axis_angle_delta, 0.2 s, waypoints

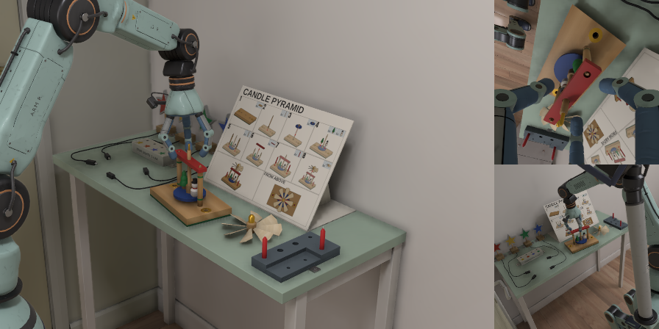R 491 67 137, -1 -14 -99, 99 -15 1, 63, tips 0 -40 147, 34 20 147, -33 19 146. Base. Camera -440 -1146 724, 63 68 -38, 74 -67 2

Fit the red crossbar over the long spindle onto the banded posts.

position: -1.9 -0.8 1.1; rotation: 0.94 -0.16 -0.29 5.3; thumb: 0.0 -0.1 0.0; index: 0.0 0.0 0.0; middle: 0.0 0.0 0.0
base: 0.0 0.0 0.0
